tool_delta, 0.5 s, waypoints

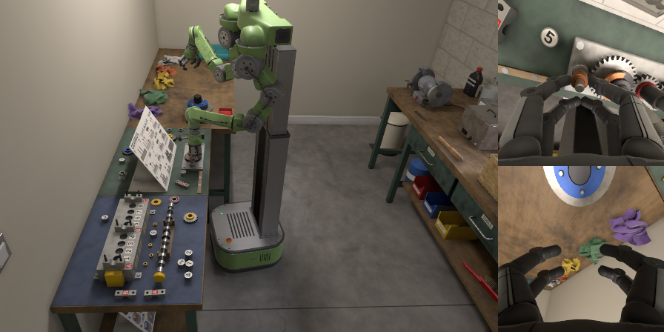R -340 895 2294, -24 93 28, -75 0 -66, 52, tips 19 -34 134, 18 34 133, -18 34 134, -18 -34 134. L -235 1144 1664, -1 100 1, -29 -1 96, 22, tips 18 16 146, 18 -22 147, -18 -7 144, -18 7 144. Base. Camera 2023, 3 58 81, 100 -5 0

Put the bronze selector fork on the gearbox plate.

R500500500500500500501t500500500i500500500m500500500r500501500 L500500503500499500520t500514500i500494499m500484502r500516502 B500500500
